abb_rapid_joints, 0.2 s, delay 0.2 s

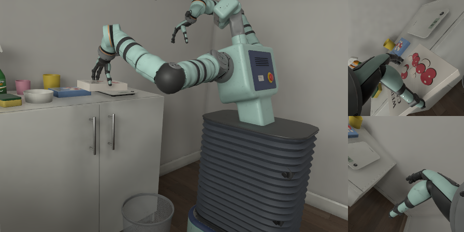R joints 160 45 -91 99 -107 101 -125, 466 35 1093, 0 0 -100, 100 0 0, 81, tips 13 -10 103, 18 89 104, 3 90 105. L joints -23 74 64 109 118 -91 23, 408 539 900, 1 1 -100, -100 9 -1, 81, tips 13 19 98, 18 -98 99, 3 -98 100. Torso joints 101. Camera -470 1090 1039, 64 -73 -25, -73 -68 7
T_ROB_R: MoveAbsJ [159.5,45.1,-90.8,99.1,-107.1,101.3,-125.5], vmax, fine, tool0;
T_ROB_R: g_MoveTo 80.6;
T_ROB_R: Set_thumb [12.6,-10.3,103.3];
T_ROB_R: Set_index [17.8,89.0,104.3];
T_ROB_R: Set_middle [3.4,89.6,105.3];
T_ROB_L: MoveAbsJ [-22.6,74.4,63.6,109.4,117.8,-90.6,23.2], vmax, fine, tool0;
T_ROB_L: g_MoveTo 80.6;
T_ROB_L: Set_thumb [12.8,19.4,98.5];
T_ROB_L: Set_index [18.0,-97.9,98.6];
T_ROB_L: Set_middle [3.4,-98.4,99.8];
Set_torso [100.9];

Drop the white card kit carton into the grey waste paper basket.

T_ROB_R: MoveAbsJ [159.5,45.0,-90.9,99.1,-107.2,101.2,-125.5], vmax, fine, tool0;
T_ROB_L: MoveAbsJ [-27.9,56.9,67.5,120.4,119.9,-94.5,14.7], vmax, fine, tool0;
T_ROB_L: Set_thumb [12.9,-6.6,105.5];
T_ROB_L: Set_index [17.5,-79.9,104.0];
T_ROB_L: Set_middle [3.4,-90.4,101.8];
